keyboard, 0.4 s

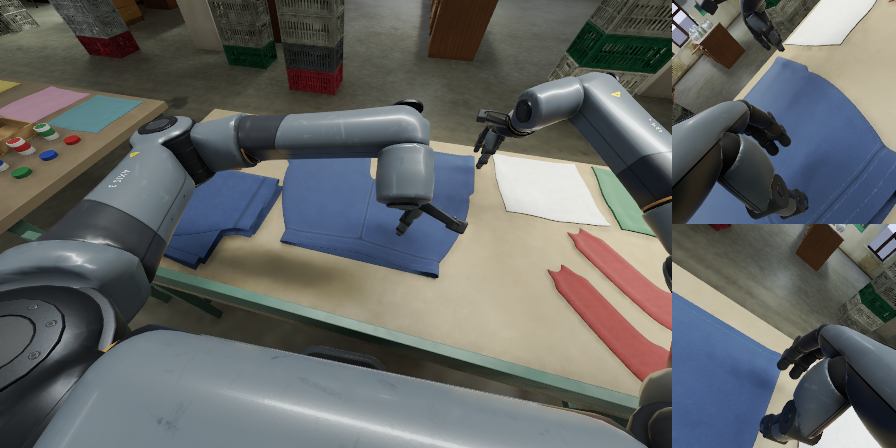R 411 409 523, 0 100 -1, 38 1 93, 55, tips 17 11 123, 27 83 125, 6 83 125, -16 83 121. L 161 404 298, 0 100 0, -55 0 -84, 55, tips 17 -11 124, 27 -82 125, 6 -82 125, -16 -83 121. Base. Head 10 55. Camera 1303, 0 82 57, 100 0 0

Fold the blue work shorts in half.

R> d18 f29 w38 e1 x1 L> d45 f28 s32 e4
